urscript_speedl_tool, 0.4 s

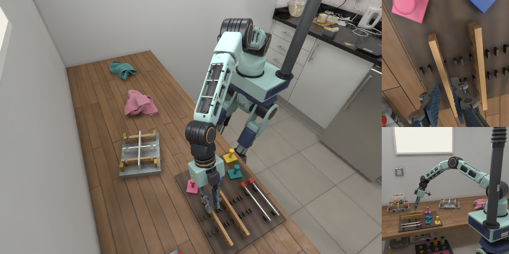R 84 675 281, 18 93 -33, 88 0 47, 20. Camera 765, 1 72 69, 100 -2 0

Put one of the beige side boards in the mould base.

speedl(in_tool([0.016, 0.000, 0.039, 0.00, 0.00, 0.00]), a=5)
rq_move(218)
